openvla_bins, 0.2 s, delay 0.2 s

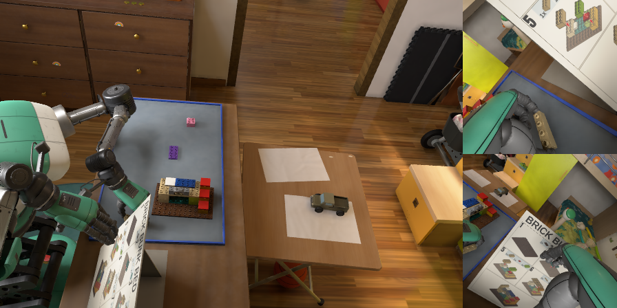R -329 171 893, -12 70 71, 99 6 10, 96, tips 15 -12 123, 21 106 124, 4 106 125, -13 107 122, -28 104 102. L -294 200 1191, -12 69 71, -92 -35 18, 38, tips 15 -10 124, 15 -83 125, 6 -44 70, -10 -40 62, -21 -40 56. Base. Camera 1821, 11 -70 -71

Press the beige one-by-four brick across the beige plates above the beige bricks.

128 128 128 128 128 128 255 128 128 128 128 128 128 128 128 128 128 128 128 128 128 128 128 126 126 128 128 128 63 128 128 128 128 128 128 128 128 127 128 128 127 128 127 127 128 128 128
